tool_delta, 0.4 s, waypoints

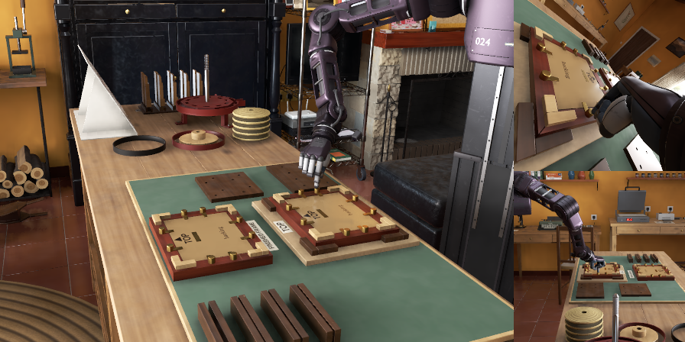R 156 502 1255, -12 96 -26, -39 -28 -88, 0, tips 18 37 67, 15 39 104, 5 37 63, -8 34 56, -19 32 50. Base. Camera 568, 1 35 94, 100 -2 0

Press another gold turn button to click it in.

R499497501503501500500t500500500i499503501m500500500r500500500l500500501 B500500500
